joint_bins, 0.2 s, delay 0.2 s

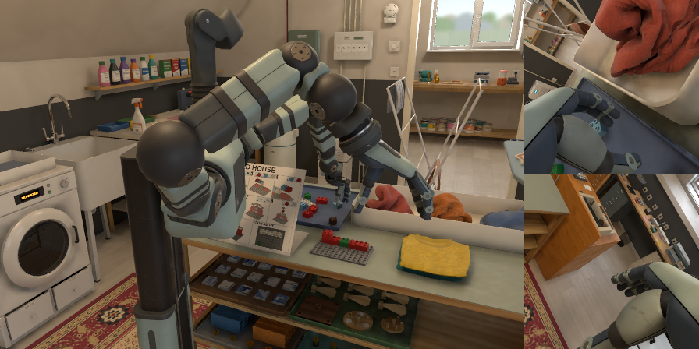R joints 170 59 50 103 84 -20 -53, 435 -356 442, 0 0 -100, 100 0 0, 81, tips 13 -10 103, 18 89 104, 3 90 105, -11 90 102. L joints 121 24 -35 97 -3 12 26, 433 568 78, -2 0 -100, -54 -84 1, 44, tips 13 -11 104, 20 -67 105, 5 -67 105, -8 -34 55. Torso joints 795. Base. Camera 311 -975 701, -12 94 -31, 99 12 -2

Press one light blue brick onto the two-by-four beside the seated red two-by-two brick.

128 128 128 128 128 128 128 255 128 128 128 128 128 128 128 128 128 128 128 128 117 152 123 91 104 115 107 140 128 128 128 128 128 128 128 128 128 128 128 128 128 128 128 128
